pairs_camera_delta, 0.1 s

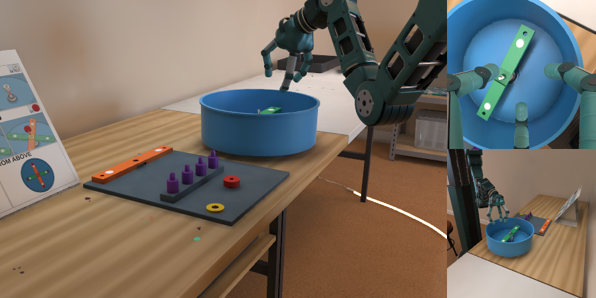R 152 -179 1183, -16 76 63, 82 46 -34, 65, tips 0 -41 152, 36 21 152, -35 20 152. Base. Camera 370, 1 -95 -31

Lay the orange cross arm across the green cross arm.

position x=+0 y=-1 z=-1 rotation rx=+1.3 ry=-0.3 rz=+0.7 thumb thumb_x=+0 thumb_y=+0 thumb_z=+0 index index_x=+0 index_y=+0 index_z=+0 middle middle_x=+0 middle_y=+0 middle_z=+0 | base forward=+0 left=+0 turn_left=+0.0
